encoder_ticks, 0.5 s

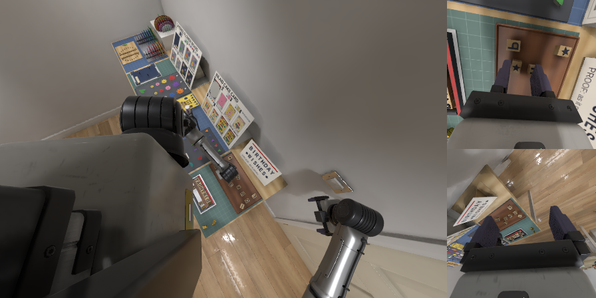R joints 48 6 -56 85 43 -107 58, 518 8 1169, 0 0 -100, 0 -100 0, 94. L joints -9 36 -48 100 10 -92 -15, 177 286 885, -17 38 -91, 91 41 0, 39. Torso joints 732. Base. Head 85 68. Camera 165 57 1776, 3 37 -93, 100 -9 0
2591,2120,1410,3010,2538,835,2705,94,1945,2453,1500,3191,2159,1005,1872,39,732,0,0,2048,3015,2821

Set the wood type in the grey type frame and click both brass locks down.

2591,2120,1410,3009,2538,835,2704,94,1996,2519,1545,3107,2242,1092,1771,39,732,0,0,2048,3015,2821
